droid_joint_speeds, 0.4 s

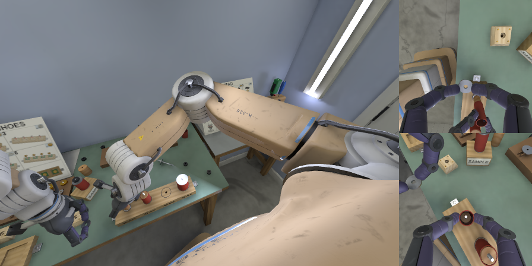R joints 94 -9 -115 93 -48 -24 -124, 396 70 103, 39 34 -86, 67 -74 1, 19, tips 0 -17 145, 0 19 146. L joints 101 18 -113 101 -69 6 -14, 378 169 120, 0 0 -100, 99 -11 0, 16, tips 0 17 130, 0 -16 131. Torso joints 589. Base. Camera 84 -48 613, 58 -44 -69, -60 -80 0

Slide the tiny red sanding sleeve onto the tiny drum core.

[-0.15, -0.11, -0.08, -0.15, -0.01, -0.11, 0.09, 0.97, 0.000, 0.000, 0.000, 0.000, 0.000, 0.000, 0.00, 0.00, 0.00, 0.00, 0.00, 0.00, 0.00, 0.99, 0.000, 0.000, 0.000, 0.000, 0.000, 0.000, 0.000, 0.000, 0.000, 0.000]
